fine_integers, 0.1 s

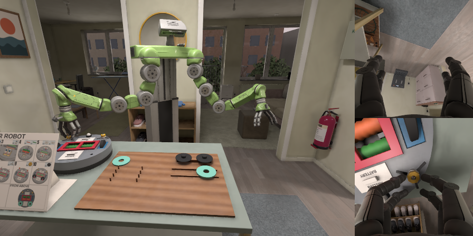R -32 -688 94, 0 0 -100, -72 -69 0, 30, tips 19 -23 147, 18 22 146, -18 21 146, -18 -21 146. L 550 454 73, 41 -14 -90, 32 95 0, 126, tips 18 74 147, 18 -74 147, -18 -74 147, -18 74 147. Base. Camera 1123 -725 506, -77 55 -31, 59 81 -1
-3211,-68792,9364,28849,-12360,-20,2978,1876,-2340,14658,1842,2238,14625,-1842,2052,14570,-1842,-2053,14574,55048,45408,7337,4421,26580,-1029,12610,1842,7399,14658,1842,-7403,14656,-1842,-7402,14656,-1842,7406,14654,0,0,0

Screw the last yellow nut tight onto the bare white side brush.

-3600,-69407,9348,30792,-5952,4,3061,1877,-2293,14587,1842,2337,14622,-1842,2241,14627,-1842,-2244,14631,55058,45411,7331,4418,26578,-1043,12610,1842,7401,14657,1842,-7402,14656,-1842,-7401,14656,-1842,7408,14653,1,12,-2
